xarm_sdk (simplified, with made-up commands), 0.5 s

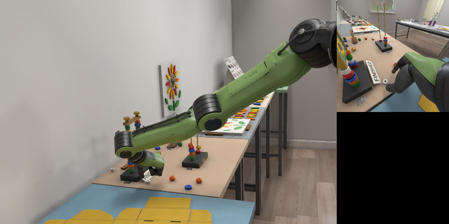R 288 -674 49, -12 -48 -87, -97 25 0, 23, tips 15 21 125, 15 74 125, 6 44 74, -10 41 66. Base. Camera 906 374 554, -55 -80 -22, -82 58 -6
arm.set_servo_cartesian([288.5, -674.0, 49.3, -179.8, -29.9, -104.5])
arm.set_gripper_position(205)
arm.move_thumb(14.8, 20.6, 124.6)
arm.move_index(15.5, 73.5, 125.1)
arm.move_middle(6.2, 44.0, 73.7)
arm.move_ring(-10.1, 40.5, 66.0)
base.move(0.0, 0.0, 0.0)

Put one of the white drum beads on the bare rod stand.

arm.set_servo_cartesian([283.2, -693.8, 26.5, -179.8, -29.9, -93.7])
arm.set_gripper_position(88)
arm.move_thumb(14.9, 31.3, 124.7)
arm.move_index(14.8, 67.0, 125.1)
arm.move_middle(6.1, 44.1, 73.3)
arm.move_ring(-10.1, 40.5, 66.1)
